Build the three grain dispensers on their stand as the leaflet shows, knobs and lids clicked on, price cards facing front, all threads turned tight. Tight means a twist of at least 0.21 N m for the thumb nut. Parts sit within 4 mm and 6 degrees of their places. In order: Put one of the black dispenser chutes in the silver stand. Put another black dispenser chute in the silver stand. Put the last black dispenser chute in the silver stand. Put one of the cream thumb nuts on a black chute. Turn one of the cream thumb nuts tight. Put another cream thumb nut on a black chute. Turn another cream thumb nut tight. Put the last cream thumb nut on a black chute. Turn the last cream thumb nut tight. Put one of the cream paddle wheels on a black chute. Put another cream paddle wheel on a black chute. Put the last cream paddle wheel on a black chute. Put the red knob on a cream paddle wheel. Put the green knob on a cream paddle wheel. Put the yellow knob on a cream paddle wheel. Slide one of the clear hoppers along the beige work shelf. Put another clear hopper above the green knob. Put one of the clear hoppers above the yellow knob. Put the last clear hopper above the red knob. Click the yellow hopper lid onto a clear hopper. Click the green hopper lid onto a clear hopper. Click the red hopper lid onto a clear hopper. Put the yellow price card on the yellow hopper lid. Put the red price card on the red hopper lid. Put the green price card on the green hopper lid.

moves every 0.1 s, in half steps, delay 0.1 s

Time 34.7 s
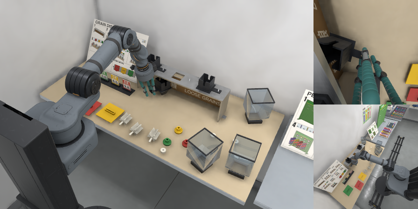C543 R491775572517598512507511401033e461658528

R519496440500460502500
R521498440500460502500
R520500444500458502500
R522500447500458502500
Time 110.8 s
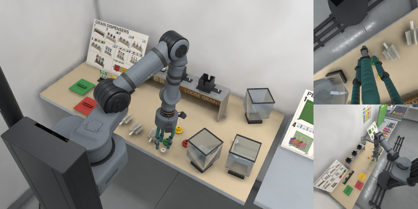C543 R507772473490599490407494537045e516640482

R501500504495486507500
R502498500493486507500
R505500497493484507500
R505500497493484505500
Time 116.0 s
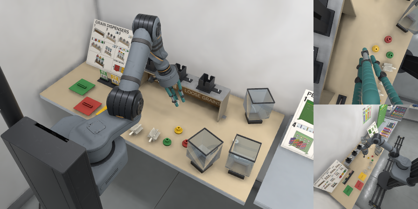C543 R528746524536593502548483414031e491627492

R521472562502434500500
R519476560500438500500
R520478558500442500500
R520482556502444502500
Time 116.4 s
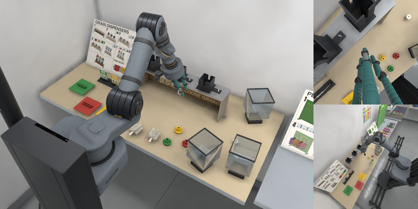C543 R533739538531593519583483448031e495625490

R523484552502444502500
R524486554502440502500
R526486558502436502500e552546488
R525488562502434502500e553564494
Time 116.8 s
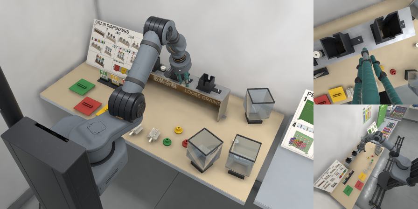C543 R538735550520593529598483487031e502629487

R525492560504434503500e549574507
R524496554504442503500
R520498543504454501500
R511500524502474500500
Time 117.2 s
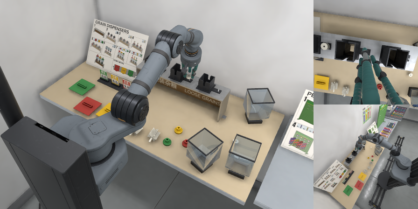C543 R544733562503594535593484533031e512645489

hold
hold
R500500498500500498500
hold
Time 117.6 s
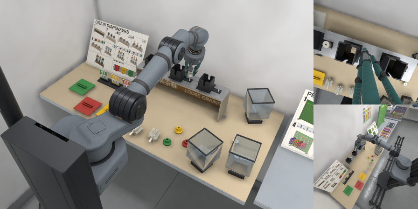C543 R546733565499593536589484543031e514651491

hold
hold
R500506502500500502500
R500512502
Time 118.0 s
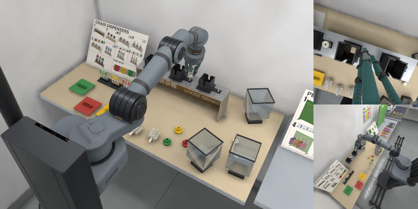C543 R546733565500593536589484543031e514651491

R500516500
R500516500
R500514498
R500512500
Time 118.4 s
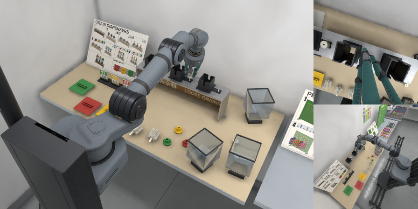C543 R545736565499593536589485543031e514653492

R500508500
hold
R500500500
hold
hold
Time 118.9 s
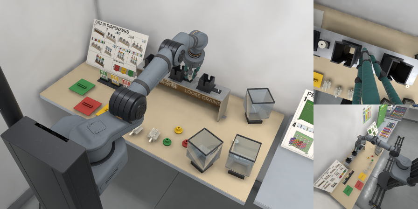C543 R546738565499593536589484543031e514654492

R500506500
R500510500500502500500
R502508500500514500500
R502504500500526500500
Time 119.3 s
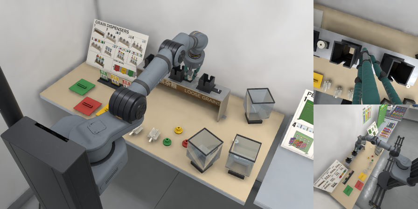C543 R546739565499593536590485541031e514655492

R502504500500532500500
R502504500498534500500
R502504500498532500500
R502504500500532500500
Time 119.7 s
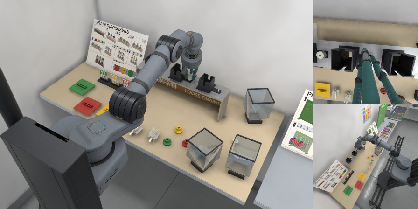C543 R546739565508593535597485518031e511650492

R502504500500532500500
R502504500498530500500
R502504500498520500500
R502502500500506500510
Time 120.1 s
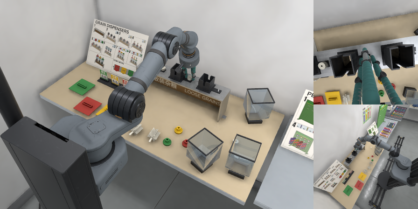C543 R547739565516593532599485496031e508647494

R500502500500500500509
hold
R500500502
R500500500
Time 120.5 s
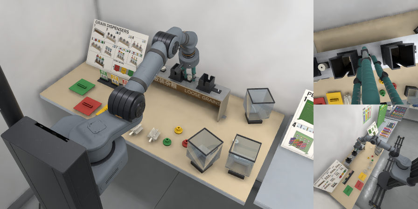C543 R547739565516593532599485495040e508647494

R499502496493500503500
R495502491489500506500
R493502491489498508500
R494502489489492506494
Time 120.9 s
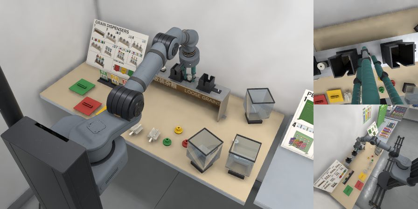C543 R546740564513595527599488496040e508649496

R497502491489456494500
R498502498489416482500
R500500500489396476500
R498500500490392474500
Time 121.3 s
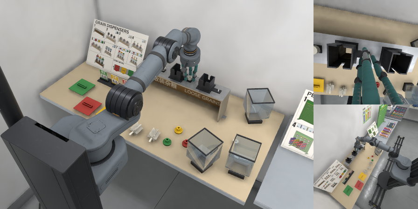C543 R545740563509597523590482539034e508654497

R500500500492394474500
R500500500492394474500
R502500500490394474500
R500500500489394476500
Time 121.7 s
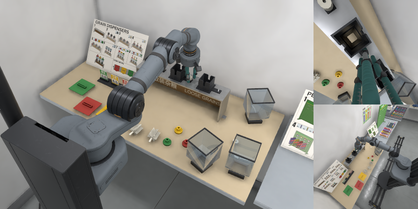C543 R545740563510597523519475595034e508655496

R500500500489394476500
R500500500491402476492
R500500500496440485500
R500500500499478496500
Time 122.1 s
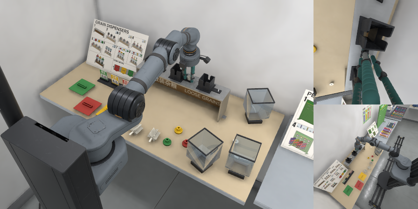C543 R545740563510597523455483588033e509656496

hold
hold
hold
R500500500504546511500
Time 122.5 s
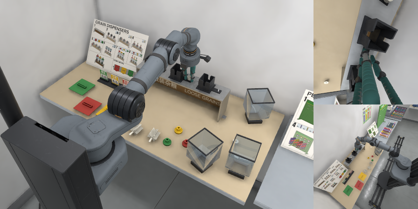C543 R545740562509597523451484586028e509656496

R500500500507592521500
R500500500509608524500
R500500500511608524500e502500498
R500500500510608526500
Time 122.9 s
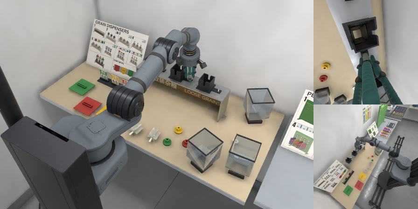C543 R545740562510597523515476596028e508655497

R500500500510608526500
R500500500510608526500
R500500500510606526500
R500500500510608526500
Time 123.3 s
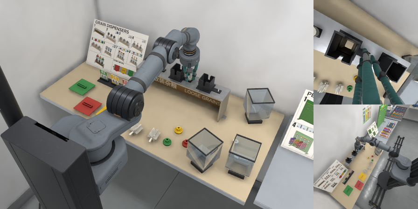C543 R545740563510597523584480551027e508655497

R500500498510608526500
R500500500510606526500
R500500500510606526500
R498502500510608526500
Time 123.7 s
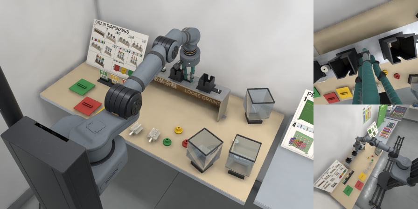C543 R545740563509597523596497472027e508654497

R498502500511608524500
R498500502511608524500
R500500502510606526500
R500500502510606526500
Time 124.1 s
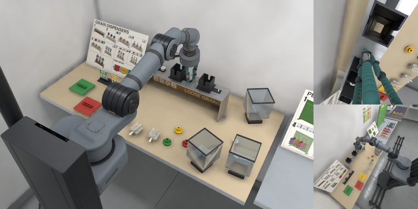C543 R545740562510597523535518408027e506652498

R500498502510608526500
R500498502511608524500
R500498502511608524500
R500498502510608526500
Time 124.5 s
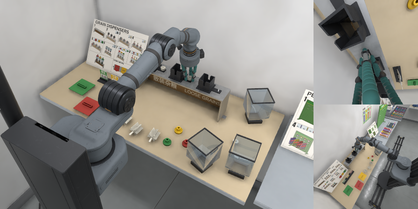C543 R545740562510597523463525411028e505652499

R500500502510606526500
R500500502511606524500
R500500502511606524500
R500500502511608524500
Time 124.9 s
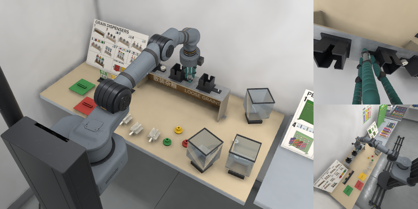C543 R545740562510597523403515479027e503654500

R500500502511608524500
R500500502510608526500
R500500502511600524500
R500500500506562515500
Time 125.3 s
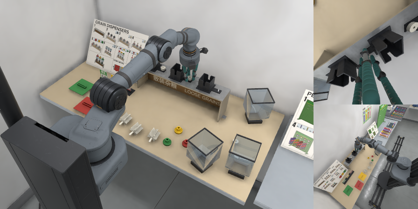C543 R545740562510597523412497548027e501656501

hold
R500502500500502500500
R500502500500500500500
hold
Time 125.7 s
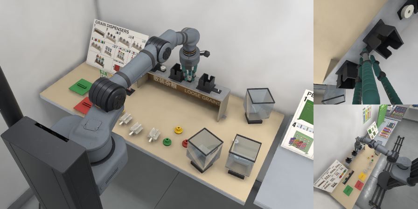C543 R545740563510597523422493563027e501657501

hold
R500502500500500500507
R500500500
hold
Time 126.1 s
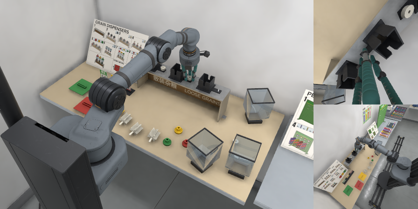C543 R545740562510597523423493563031e501657501

hold
R500500500500492498500
R500500500496452489500
R500500500491410478500
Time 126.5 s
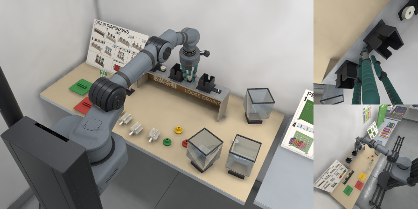C543 R545740562510597523418495557034e501656501

R502500500490390474500
R500500500490386474500
R500498500490386474500
R500500500490388474500
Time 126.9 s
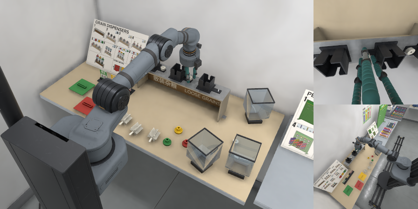C543 R545740563510597523403515479034e502654501

R502500500490386474500
R500500500490388474500
R500498500492388474500
R500500500490386474500
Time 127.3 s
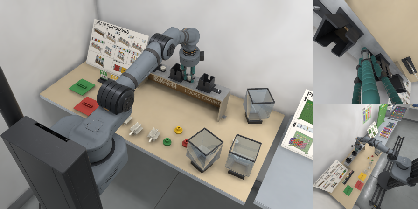C543 R545740563510597523457525413034e504652500

R500500500490386474500
R500500500490386474500
R500500500490388474500
R500500500490388474500
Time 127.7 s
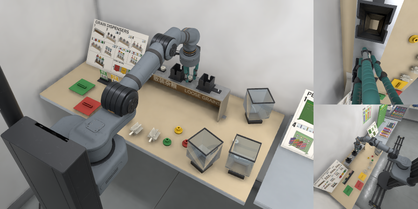C543 R545740563510597523543517412034e506652499

R500500500490388474500
R500502500490388474500
R500502500490386474500
R500500500490388474500
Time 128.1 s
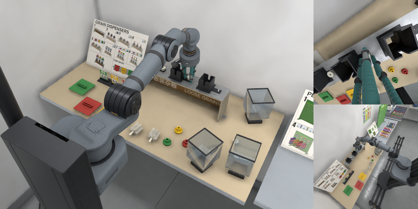C543 R545740563510597523597496475034e507653498

R500498498490388474500
R500500498490386474500
R500500500490386474500
R500500500490388474500
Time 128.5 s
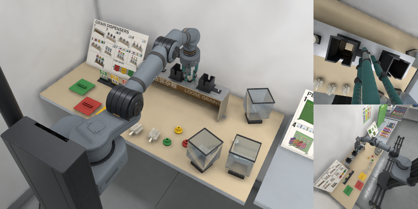C543 R545740562509597524579478557034e508654497

R500500500490388472500
R500500500490388472500
R500500500488388474500
R500500500489394476491
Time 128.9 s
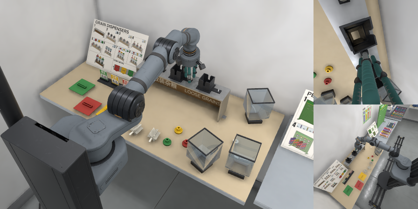C543 R545740562510597523503476597034e509655496

R500500502494434485500
R502500500499478494500
R500500500
R500500502502508502500
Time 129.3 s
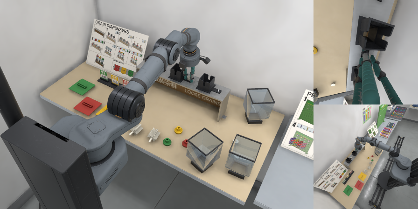C543 R545740562510597523463482591028e509656496

R500500502504546511500
R500500502507586519500
R500500502511604524500e502502500
R500500502510610526500
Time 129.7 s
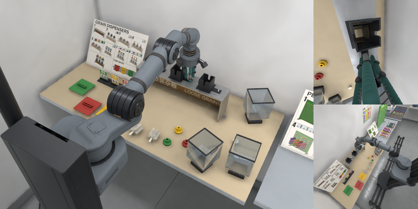C543 R545740562510597523507477597027e508655496

R502500502510610526500
R502500502510608526500
R502500502512608526500
R502500500512608526500
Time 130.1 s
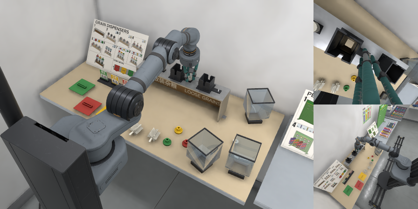C543 R545740563510597523579479557027e508655497

R500500500510608526500
R500500500510608526500
R500500500510608526500
R500502500510608526500
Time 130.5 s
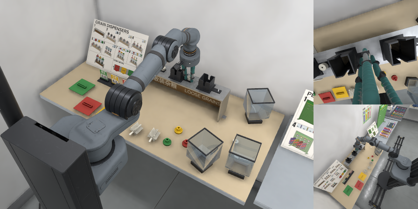C543 R545740563510597523595498468028e508653497

R500502502510608526500
R500502502510608526500
R500502502510608526500
R500500500510608526500
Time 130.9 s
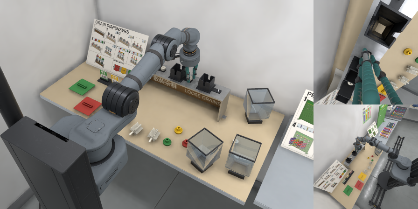C543 R545740563510597523540517410028e506653499

R500500500510608526500
R500500500510608526500
R500500500511608524500
R498500500511608524500
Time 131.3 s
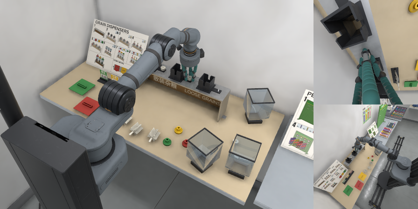C543 R545740563510597523458525413027e505653500

R498500502510608526500e498500500
R498500502510608526500
R498500502510608526500
R498500502510608526500
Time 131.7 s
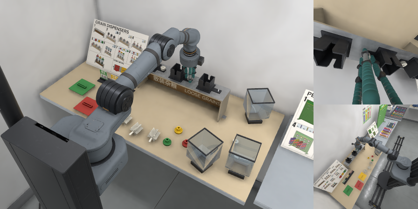C543 R545740562510597523408518465027e504653500

R498500502510608526500
R500498502510608526500
R500498502510608526500
R500498502509600524500
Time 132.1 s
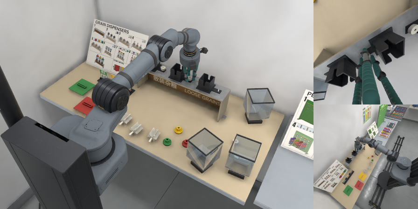C543 R545741562510597523411498545028e502655501

R498498502506562515500
hold
hold
hold
